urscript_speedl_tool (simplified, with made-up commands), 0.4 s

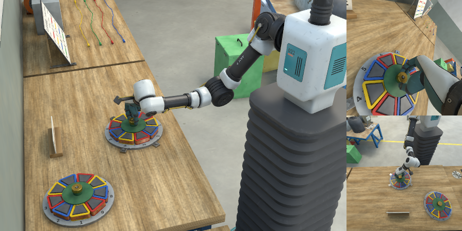R -171 1028 1463, 0 100 0, -44 0 90, 28, tips 12 25 124, 24 67 126, 7 68 125, -10 43 56, -22 42 51. Base. Camera 1093, 0 57 82, 100 0 0

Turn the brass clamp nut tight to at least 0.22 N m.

speedl(in_tool([-0.003, 0.001, -0.001, 0.00, -0.01, -0.73]), a=5)
rq_move(142)
set_thumb([0.002, -0.022, 0.000])
set_index([-0.002, 0.024, 0.001])
set_middle([-0.001, 0.023, 0.001])
set_ring([0.001, -0.004, 0.010])
set_little([-0.002, -0.003, 0.008])
set_base([0.000, 0.000, 0.000])
